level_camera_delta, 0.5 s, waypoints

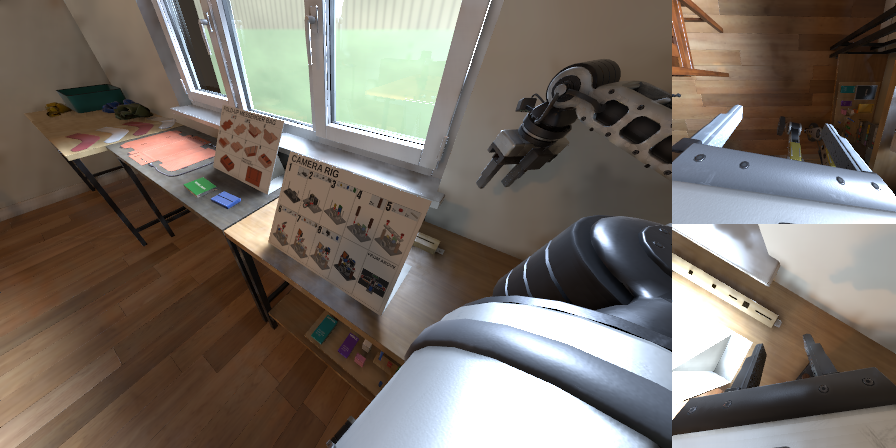R 367 267 453, -3 96 28, 99 0 10, 53. L -441 201 5, -9 99 11, 77 0 64, 110. Base. Head -40 41. Camera 539, 0 66 75, 100 0 0

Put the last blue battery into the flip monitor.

L500500500 B500500359
